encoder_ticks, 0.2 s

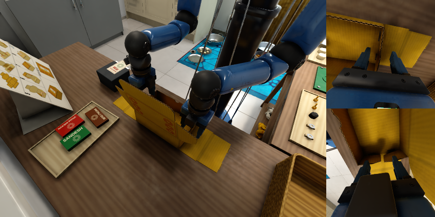R joints -3 -1 105 4 -103 -86, 426 -181 842, 0 7 -100, 100 0 0, 65. L joints -27 5 92 0 -98 27, 427 41 813, 0 0 -100, 0 100 0, 56. Torso joints 725. Base. Camera 736 127 1308, -51 -36 -78, -60 80 2
2013,2035,3239,2095,874,1071,65,1744,2108,3097,2048,937,2355,56,725,0,0,2048

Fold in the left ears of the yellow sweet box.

2014,2034,3227,2096,884,1070,65,1739,2113,3039,2047,991,2360,16,725,0,0,2048
